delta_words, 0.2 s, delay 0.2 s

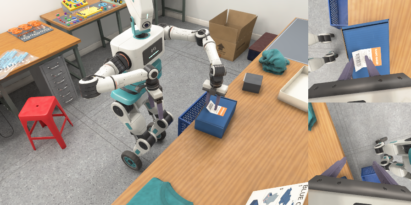R -41 901 923, 6 100 -4, -41 6 91, 105. L 287 962 1007, -3 100 1, 86 3 -52, 42. Base. Camera 1058, -4 67 74, 100 6 0

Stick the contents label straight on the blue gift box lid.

R right 0 L right 0 open 24 B500500500
